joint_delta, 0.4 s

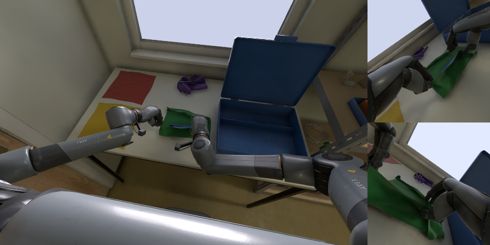R joints 45 33 -95 95 -26 -67 118, 525 33 846, 44 13 -89, 89 6 45, 25, tips 17 26 123, 25 67 125, 6 67 124, -14 67 121. L joints 6 65 -46 116 22 -26 46, 500 196 866, 10 -21 -97, -91 38 -18, 0, tips 15 -43 123, 24 -51 125, 6 -49 126, -13 -47 121. Torso joints 733. Base. Head 10 56. Camera 120 13 1476, 55 10 -83, 17 -99 0

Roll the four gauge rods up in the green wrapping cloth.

R506519501520533486482501t500500500i500500500m500499500r500500500 L438422553507368418561500t505477489i499516493m500510495r500499500 B500500500
